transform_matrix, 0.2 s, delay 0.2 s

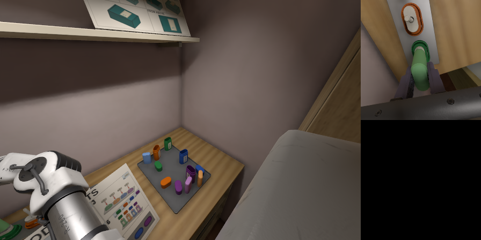R 827 321 123, 1 0 -100, -99 14 0, 24. Base. Head -42 31. Camera 237 -61 651, 64 -58 -51, -67 -74 0
matrix: -0.142 -0.990 0.005 0.827 -0.990 0.142 0.003 0.321 -0.003 -0.005 -1.000 0.123; gripper: 0.024
base: 0.000 0.000 0.000
head: -0.740 0.534

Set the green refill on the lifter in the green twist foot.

matrix: -0.141 -0.990 0.007 0.827 -0.990 0.141 0.004 0.321 -0.005 -0.006 -1.000 0.113; gripper: 0.038
